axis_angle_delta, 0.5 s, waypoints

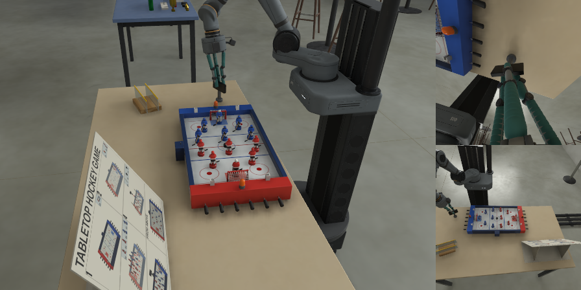R 433 -173 94, -12 23 -97, 84 -49 -22, 19. Base. Camera 703 1269 739, -15 -82 -55, -98 17 1

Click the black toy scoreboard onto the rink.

position: -0.1 0.1 1.5; rotation: 0.04 0.86 -0.51 1.0; gripper: 1.1
base: 0.0 0.0 0.0
